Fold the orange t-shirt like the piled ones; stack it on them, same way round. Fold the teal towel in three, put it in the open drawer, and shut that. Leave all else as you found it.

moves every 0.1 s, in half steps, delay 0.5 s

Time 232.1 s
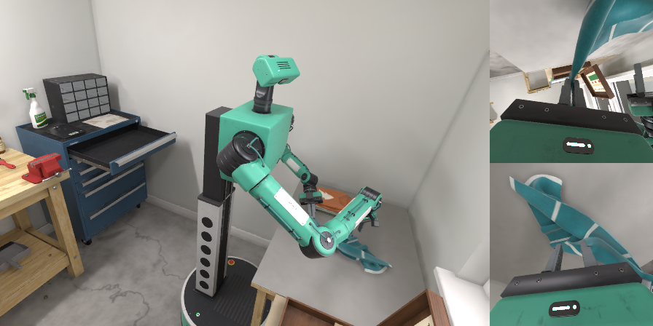C528 R653704478507599511405510471036e579660411 L606702494500550413587458476005e573671629

R497510512498466500500
R497512512498466500500
R497512510498466500500
R499510510498466500500
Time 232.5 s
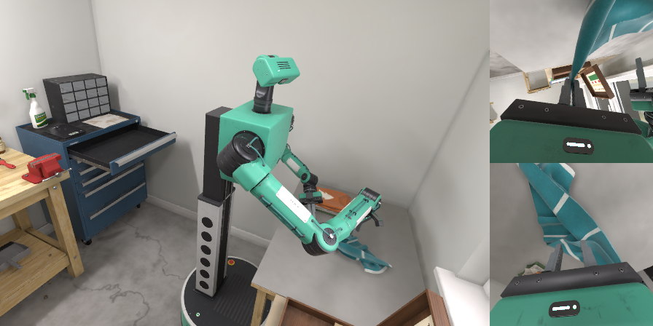C528 R653707481503599511416509447036e581659413 L606702494500550413587458476005e573671629

R499510510498468500500
R499510510498470500500
R497510510498472500500
R497508510498472500500
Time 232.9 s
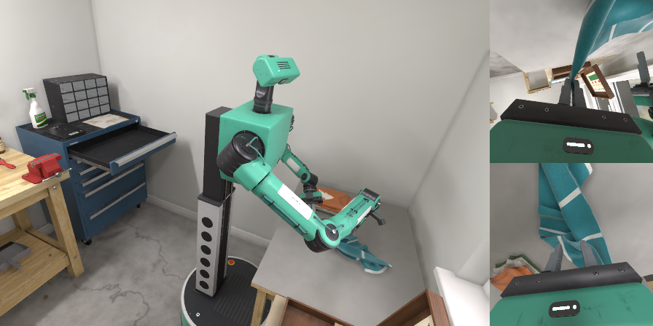C528 R653710483500600509433507426036e583657416 L606702494500550413587458476005e573671629

R498508508498474500500
R498508508498476500500
R498508506498478500500
R498506506498478500500
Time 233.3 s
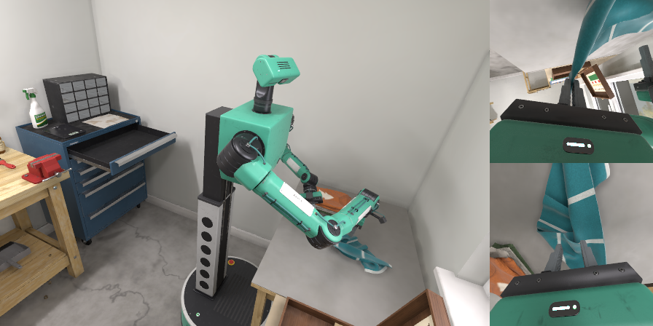C528 R654713486498600507452505413036e585655419 L606702494500550413587458476005e573671629

R498504506498478500500
R500504506498480500500
R500504506498482500500
R498506506500482500500
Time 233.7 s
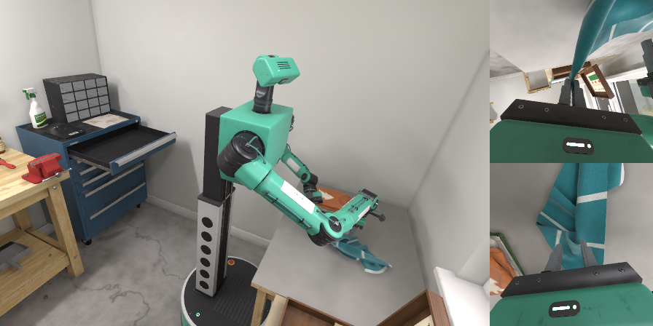C528 R654715488496600505469504405036e587654422 L606702494500550413587458476005e573671629

R498504504500484500500
R498502502
R498498502500496498500
hold
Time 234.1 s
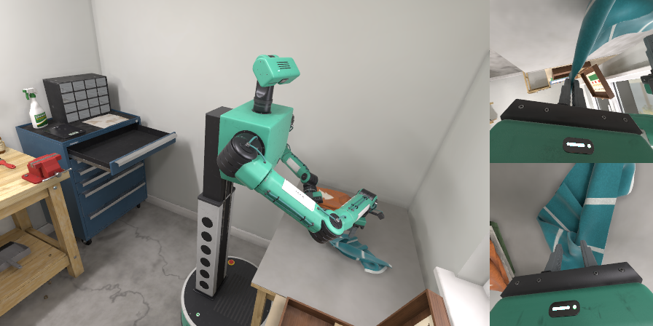C528 R654717489495600503484502401036e588653424 L606702494500550413587458476005e573672629

R496498498500500500500
R496500498500502500489
R498508504
R498518508
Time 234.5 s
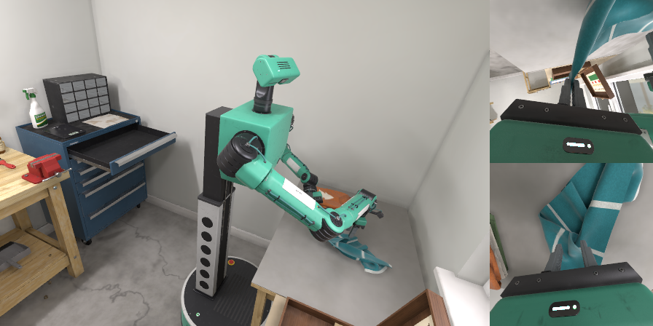C528 R654718490495600502493502400036e589653426 L606702494500550413587458476005e573672629

R496528506
R496534502498500500500
R498538502
R498538500
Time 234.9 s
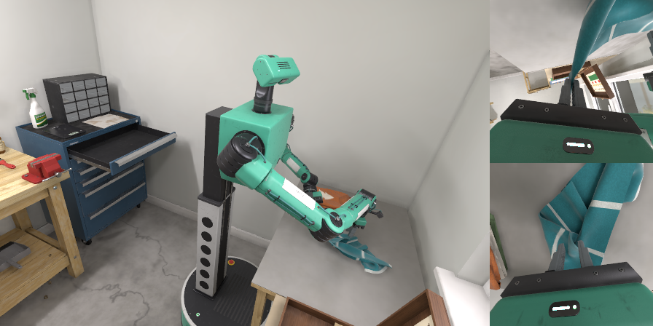C528 R654718490495600502493502400025e589653426 L606702494500550413587458476005e573672629

R498532500
R498524498
R496512498
hold
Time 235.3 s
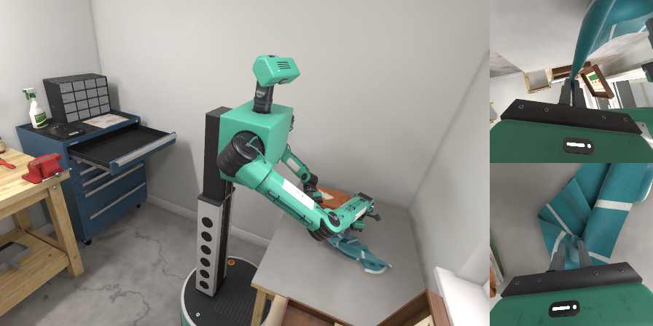C528 R654725491495600501494501400025e588655429 L606702494500550413587458476005e573672629

hold
R498498500
hold
R498498498500500500475
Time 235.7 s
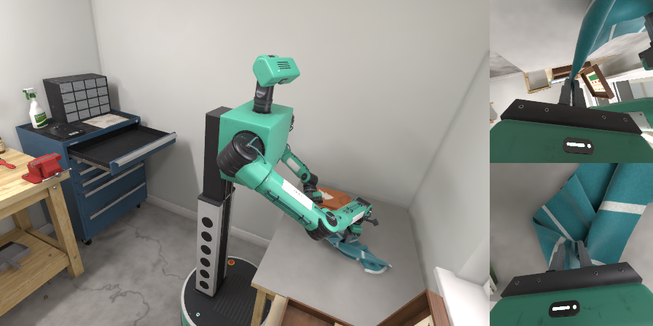C528 R654732491495600501494501400025e587657432 L606702494500550413587458476005e573672629

R496500496
R496500494
hold
R498500496
R498498496
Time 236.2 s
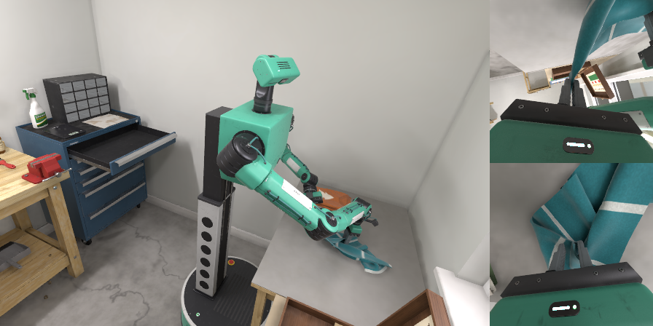C528 R654732491495600501494501400023e587658432 L606702494500550413588458476005e573672629

hold
hold
hold
hold
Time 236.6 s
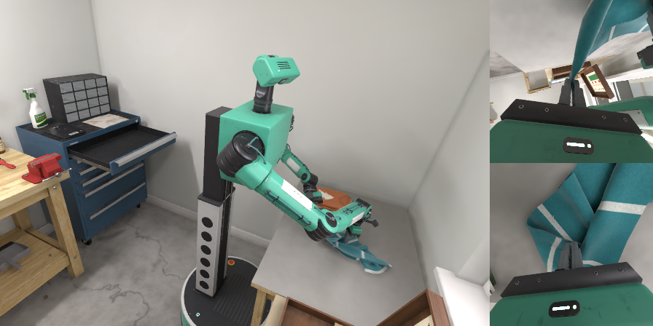C528 R654732491495600501493501400003e587658431 L606702494500550413587458476005e573672629

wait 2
R498496498 L498496500
R498486498e502484500 L498486500e502488500
R496474500e502470500 L498474498e502474498
R496460500e502460502 L496460498e502462498
R496452500e500458500 L496452498e504458500
R498446498e502456500 L496448500e506456500
R498450500e502456500 L496450500e506458500
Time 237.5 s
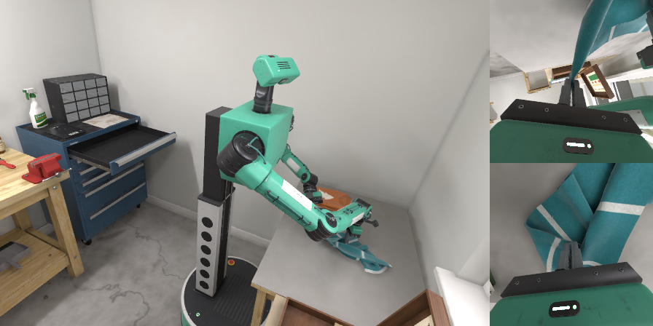C528 R654732490495600501493501400003e586658431 L606702495500550413588458476005e573671629

R498458500e502460502 L498456500e504460500
R498462500e500462504 L498462498e502462498
R498460500e500460504 L496462498e502460498
R496456500e500458502 L496458498e502458500
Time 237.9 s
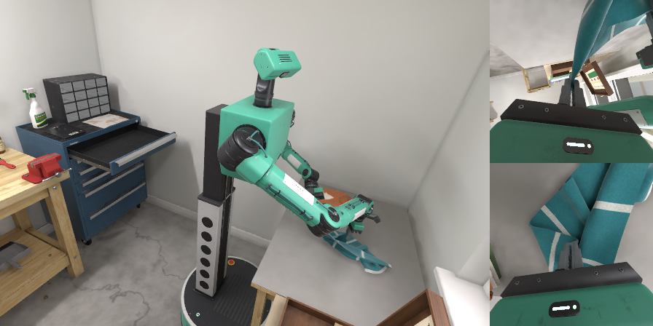C528 R654724490495600501493501400003e587650430 L606694494500550413588458476005e573665629

R496456498e500458502 L496456500e504456500
R498458498e500458504 L496458500e504458500
R498458500e500460504 L496458500e502458500
R498458500e500460504 L498458498e502460498
